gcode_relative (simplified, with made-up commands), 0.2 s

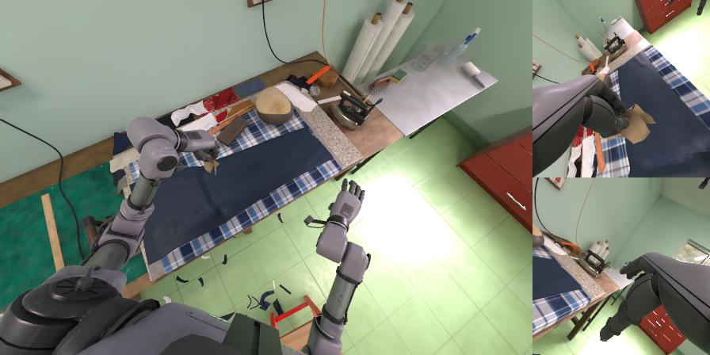R 466 -183 245, 53 -12 -84, 81 -22 55, 96, tips 15 -12 123, 26 105 124, 5 106 125, -16 106 122, -40 102 103. L 427 297 322, -5 3 -100, -84 54 5, 2, tips 15 -39 123, 21 -55 125, 5 -57 125, -11 -51 122, -29 -53 109. Base. Camera 213 18 883, 34 11 -93, 32 -95 0

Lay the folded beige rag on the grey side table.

T2 G91 G1 X0.0 Y0.0 Z0.0 A0.0 B0.0 C0.0 S0.0
M100 (base) 32.7 -45.6 -1.2
